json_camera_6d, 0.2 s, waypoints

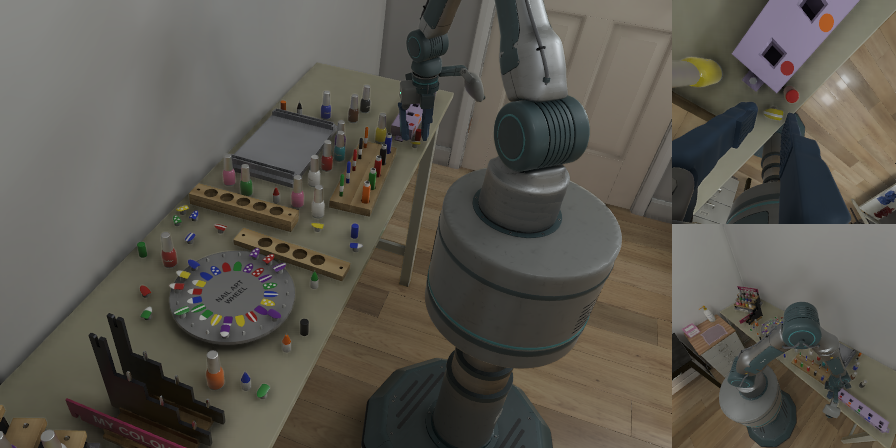R 224 -234 1583, 4 76 65, 100 -8 3, 34. Base. Camera 1672, 5 -76 -64
{"arm": {"position": [0.224, -0.234, 1.583], "rotation": [-0.077, -0.643, 0.762, 0.996, -0.081, 0.033], "gripper": 0.034}, "base": [0.000, 0.000, 0.000]}

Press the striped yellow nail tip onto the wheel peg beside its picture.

{"arm": {"position": [0.224, -0.234, 1.584], "rotation": [-0.077, -0.643, 0.762, 0.996, -0.081, 0.032], "gripper": 0.034}, "base": [0.000, 0.000, 0.000]}
